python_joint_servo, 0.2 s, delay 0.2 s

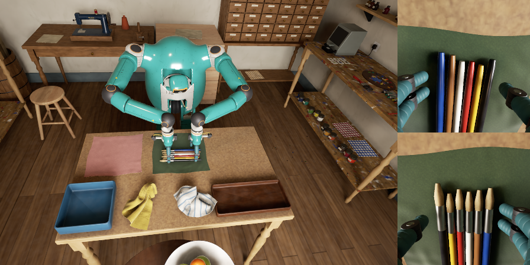R joints 81 37 -78 88 82 -80 -112, 467 -68 32, 0 0 -100, -100 0 0, 94, tips 0 -56 145, 12 55 147, -12 55 147. L joints 79 38 -75 89 -99 81 67, 469 74 34, 0 -2 -100, 100 1 0, 94, tips 0 56 145, 12 -55 146, -12 -55 146. Torso joints 487. Base. Camera 1316 -81 1000, -71 14 -69, 13 99 7
right.servo_j([1.421, 0.650, -1.370, 1.543, 1.429, -1.388, -1.952])
right.gripper.move(0.094)
right.move_thumb(0.000, -0.056, 0.145)
right.move_index(0.012, 0.055, 0.147)
right.move_middle(-0.012, 0.055, 0.147)
left.servo_j([1.380, 0.661, -1.310, 1.546, -1.736, 1.417, 1.173])
left.gripper.move(0.094)
left.move_thumb(0.000, 0.056, 0.145)
left.move_index(0.012, -0.055, 0.146)
left.move_middle(-0.012, -0.055, 0.146)
torso.move(0.487)
base.move(0.000, 0.000, 0.000)

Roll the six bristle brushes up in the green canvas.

right.servo_j([1.433, 0.653, -1.359, 1.533, 1.443, -1.401, -1.966])
right.gripper.move(0.083)
right.move_thumb(0.000, -0.050, 0.146)
right.move_index(0.012, 0.050, 0.147)
right.move_middle(-0.012, 0.051, 0.147)
left.servo_j([1.394, 0.660, -1.301, 1.525, -1.721, 1.429, 1.152])
left.gripper.move(0.083)
left.move_thumb(0.000, 0.050, 0.145)
left.move_index(0.012, -0.050, 0.146)
left.move_middle(-0.012, -0.049, 0.146)
